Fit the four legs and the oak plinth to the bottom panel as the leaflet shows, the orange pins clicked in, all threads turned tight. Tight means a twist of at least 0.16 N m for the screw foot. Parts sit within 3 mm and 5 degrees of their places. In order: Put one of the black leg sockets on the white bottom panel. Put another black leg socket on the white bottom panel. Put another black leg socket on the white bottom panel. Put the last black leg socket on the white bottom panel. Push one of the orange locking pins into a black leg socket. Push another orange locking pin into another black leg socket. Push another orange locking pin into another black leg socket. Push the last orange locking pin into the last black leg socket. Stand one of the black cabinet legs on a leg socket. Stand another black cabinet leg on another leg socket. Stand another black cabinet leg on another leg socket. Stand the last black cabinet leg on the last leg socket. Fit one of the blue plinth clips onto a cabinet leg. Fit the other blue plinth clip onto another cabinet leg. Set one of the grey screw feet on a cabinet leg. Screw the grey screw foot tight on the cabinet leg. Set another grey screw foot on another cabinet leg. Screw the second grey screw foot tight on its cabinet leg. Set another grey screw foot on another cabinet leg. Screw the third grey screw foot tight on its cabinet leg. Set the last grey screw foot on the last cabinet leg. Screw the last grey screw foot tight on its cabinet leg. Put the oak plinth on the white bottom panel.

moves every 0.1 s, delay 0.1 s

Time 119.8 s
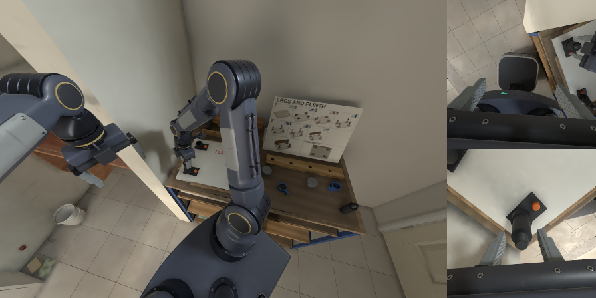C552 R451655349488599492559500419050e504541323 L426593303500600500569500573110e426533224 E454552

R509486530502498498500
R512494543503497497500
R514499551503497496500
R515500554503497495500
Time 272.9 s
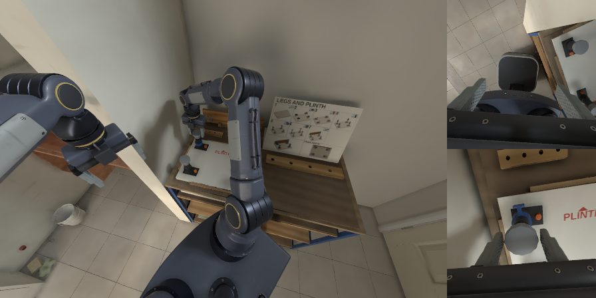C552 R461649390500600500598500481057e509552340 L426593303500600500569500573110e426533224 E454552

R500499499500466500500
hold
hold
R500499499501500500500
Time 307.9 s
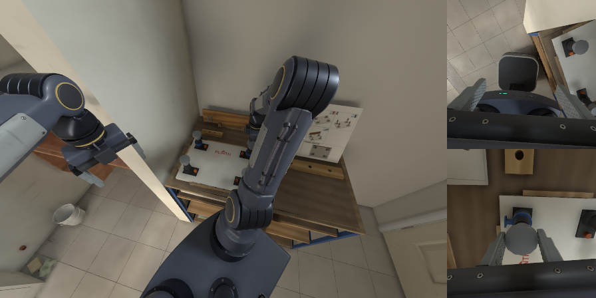C552 R534649372500600500477500403048e533537314 L426593303500600500569500573110e426533225 E454552

R499499499500559501500
R500500498500560500500
R500500498500559501500
R499499498500558501500
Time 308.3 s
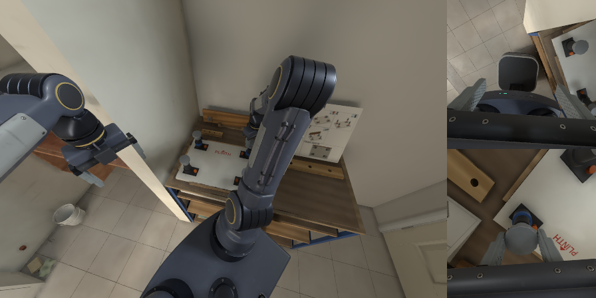C552 R534649372500600500410500457048e532537314 L426593303500600500569500573110e426533225 E454552

R499499499500558501500
R499499499500559501500
R499499499501558501500
R499499499501558501500
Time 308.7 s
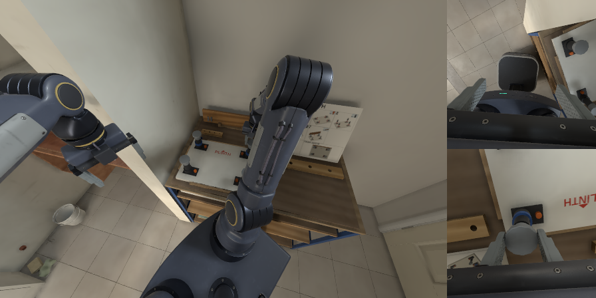C552 R534649372501600499410501543048e531537315 L426593303500600500569500573110e426533225 E454552

R499499499501559501500
R499499500501558501500
R499499500502559501500
R499499500502559501500
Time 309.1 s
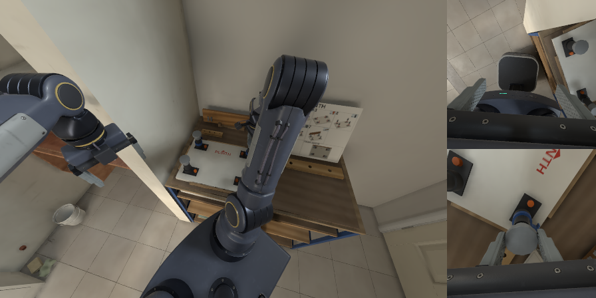C552 R534649372501600499476501597048e529537315 L426593303500600500569500573110e426533225 E454552

R500499500501558501500
R500499500501558500500
R500499499501559500500
R500499499501559500500
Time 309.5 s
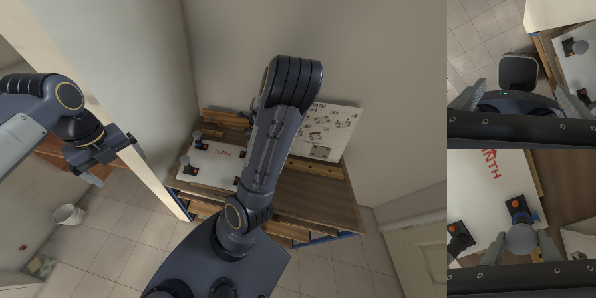C552 R533649372499600499560501580048e527537316 L426593303500600500569500573110e426533225 E454552

R501500499500554500510
R501499499500535500509
R500499498
hold
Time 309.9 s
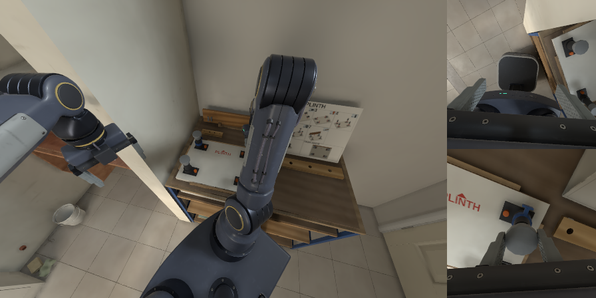C552 R534649372499600500598501519052e525537316 L426593303500600500569500573110e426533225 E454552

hold
hold
R500499499500475499500
R500499499501451499500
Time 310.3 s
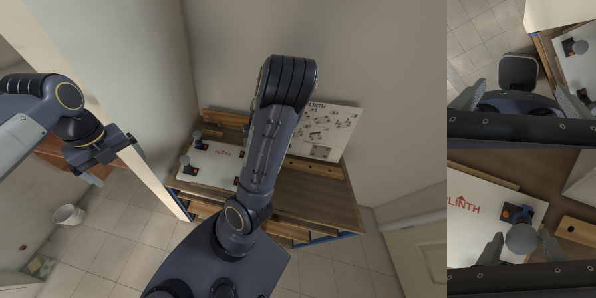C552 R533649372499600500598501517057e525537316 L426593303500600500569500573110e426533224 E454552

R500498499501442500500
R501498498500442500500
R500499498500442500500
R500499499500441500500
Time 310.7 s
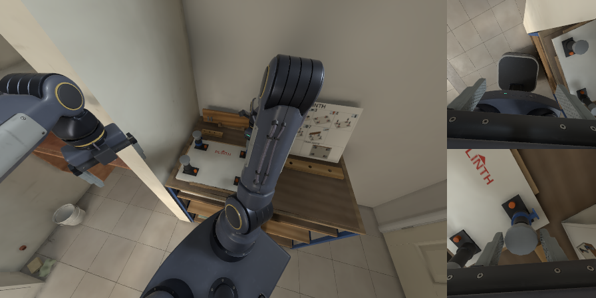C552 R534649372500600500556500583057e528537315 L426593303500600500569500573110e426533225 E454552

R500499499500440500500
R500499498500441500500
R500499498501441500500
R500499499501443500500
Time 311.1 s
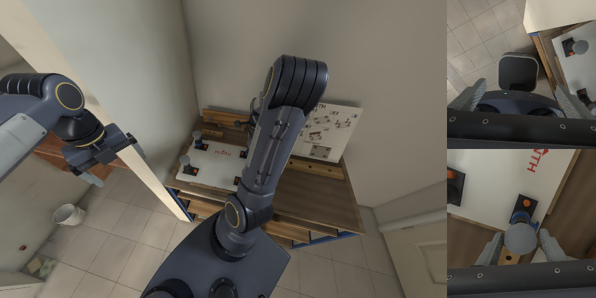C552 R534649372500600500469500595057e530537315 L426593303500600500569500573110e426533224 E454552

R500499499500441500500
R500499499500441499500
R500499498501441499500
R500499498500440500500
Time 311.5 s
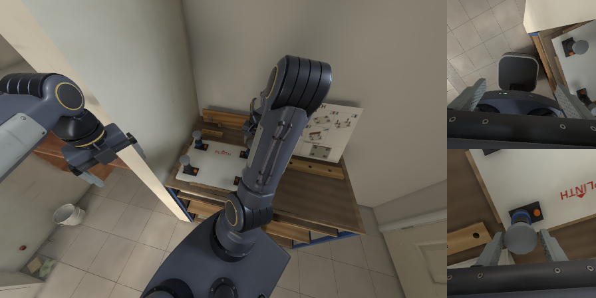C552 R533649372500600500407500538057e531537315 L426593303500600500569500573110e426533225 E454552

R500499498500441500500
R500499499500441500500
R500499499500442500500
R500499499501441500500
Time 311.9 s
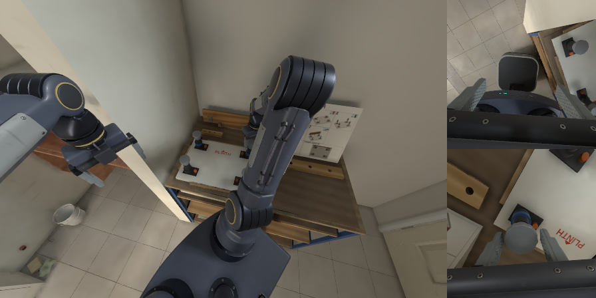C552 R533649372500600500413500452057e532537315 L426593303500600500569500573110e426533225 E454552

R500499498501440500500
R500499498501441499500
R500499499500441499500
R500499499500440500500
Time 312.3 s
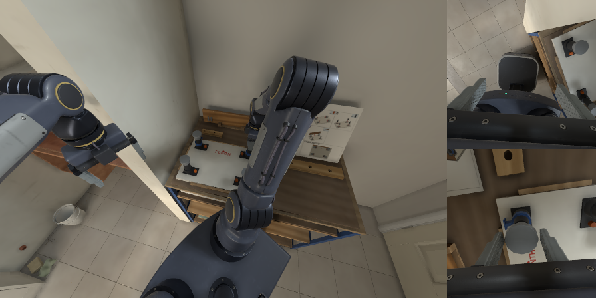C552 R533649372500600500482500402057e533537314 L426593303500600500569500573110e426533225 E454552

R501499498500440500500
R501499498501446500487
R500499498501467500500
R500499499500488500500
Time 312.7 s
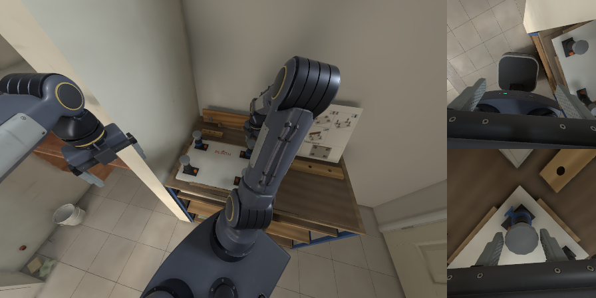C552 R534649372500600500564500423057e534538314 L426593303500600500569500573110e426533224 E454552

R500499499500498500500
R500499499500504500500
R500499498500525500493
R500500499500547500504
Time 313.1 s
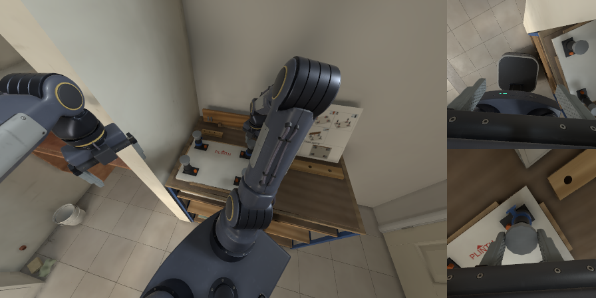C552 R534649372500600500571500429048e534538314 L426593303500600500569500573110e426533225 E454552

R500500499500556500500
R500500499500559500500
R500500499500560500500
R500500499500559500500
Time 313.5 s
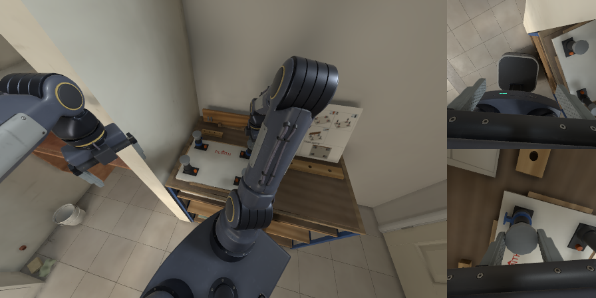C552 R534649372500600500500500400048e533538315 L426593303500600500569500573110e426533225 E454552

R499500499501559500500
R499500499501560500500
R500500499500560501500
R500500499500558501500
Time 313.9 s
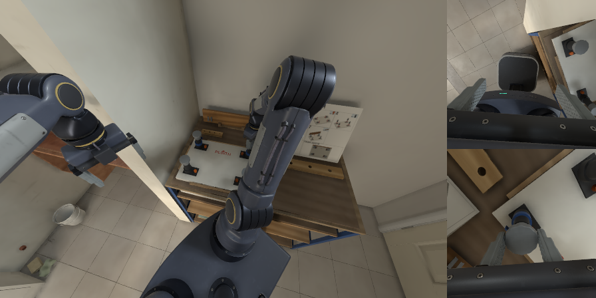C552 R533649372500600500422500438048e532537315 L426593303500600500569500573110e426533225 E454552

R500500498500559501500
R499500498500559501500
R499500498500559501500
R499500499500558501500
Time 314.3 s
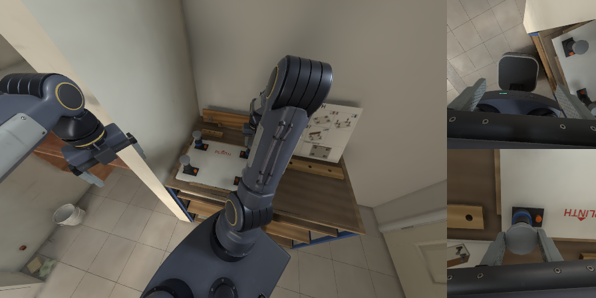C552 R534650372500600500402500522048e531537315 L426593303500600500569500573110e426533225 E454552

R499500499500558501500
R499500499501559501500
R499500499501560501500
R499500499501558501500
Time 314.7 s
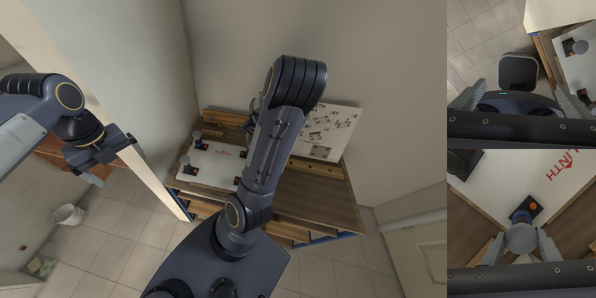C552 R534650372500600499456501590048e529537316 L426593303500600500569500573110e426533225 E454552

R500500500501559500500
R500500500501558500500
R500500499501559500500
R500500499501559500500
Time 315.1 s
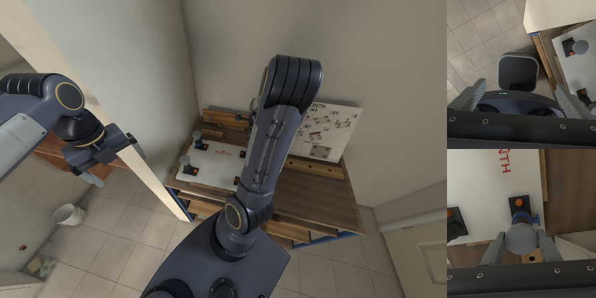C552 R533650372500600499541501591048e527537316 L426593303500600500569500573110e426533225 E454552

R500500499500558500500
R500500499500555500510
R500500499500535500509
R500500499501513500500
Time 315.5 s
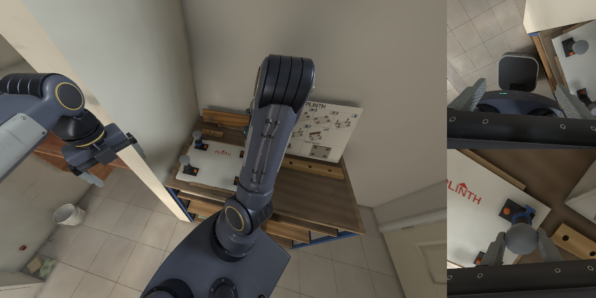C552 R533650372500600500596500528048e524537317 L426593303500600500569500573110e426533225 E454552

hold
hold
R500499498500499500500
R500498498500495500500
